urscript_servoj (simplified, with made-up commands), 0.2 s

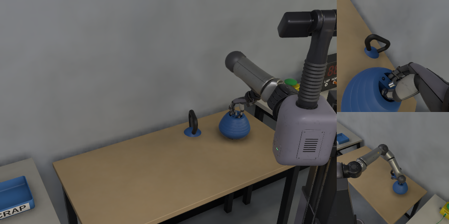R joints 114 51 -66 102 -57 69 54, 156 -586 899, 12 2 -99, 73 -68 7, 28, tips 12 19 105, 18 59 106, 4 60 105, -10 60 102. Torso joints 845. Base. Camera 503 1086 1899, 0 -86 -51, -100 0 1
servoj([1.9811, 0.8919, -1.1434, 1.7878, -0.9886, 1.2053, 0.9387])
rq_move(165)
set_thumb([0.012, 0.019, 0.105])
set_index([0.018, 0.059, 0.106])
set_middle([0.004, 0.060, 0.105])
set_ring([-0.010, 0.060, 0.102])
set_torso([0.845])
set_base([0.000, 0.000, 0.0000])

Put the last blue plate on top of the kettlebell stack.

servoj([1.9953, 0.8636, -1.1846, 1.8108, -1.0006, 1.2270, 0.9618])
rq_move(160)
set_thumb([0.012, 0.018, 0.105])
set_index([0.018, 0.060, 0.106])
set_middle([0.004, 0.061, 0.105])
set_base([0.000, 0.000, 0.0001])
